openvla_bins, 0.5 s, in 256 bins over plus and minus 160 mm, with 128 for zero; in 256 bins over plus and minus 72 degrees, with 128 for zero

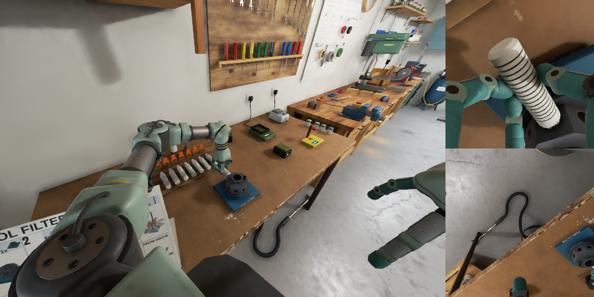R 300 141 238, 0 81 59, -79 -36 50, 142, tips 0 -82 147, 71 41 147, -71 41 147. L -4 118 795, 2 83 56, 80 -35 49, 19, tips 0 26 146, 6 -11 138, -6 -12 139. Base. Head 38 36. Camera 630, 0 -81 -59

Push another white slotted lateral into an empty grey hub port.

128 128 128 128 128 128 255 128 128 128 128 128 128 128 128 128 125 112 118 128 128 128 103 128 137 130 137 123 131 119 123 131 128 128 128 128 128
